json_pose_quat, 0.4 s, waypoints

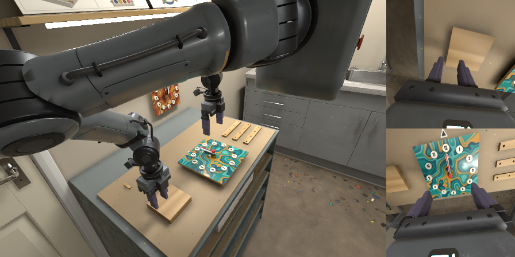R 291 -3 213, -1 -1 -100, 2 -100 1, 94. L 291 338 103, 0 0 -100, 2 -100 0, 36. Base. Camera -86 584 633, 55 -66 -52, -79 -61 -7
{"right": {"position": [0.291, -0.003, 0.213], "rotation": [0.003, 1.000, 0.008, -0.003], "gripper": 0.094}, "left": {"position": [0.291, 0.338, 0.103], "rotation": [0.001, 1.000, 0.012, -0.001], "gripper": 0.036}, "base": [0.000, 0.000, 0.000]}

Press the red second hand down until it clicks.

{"done": true}
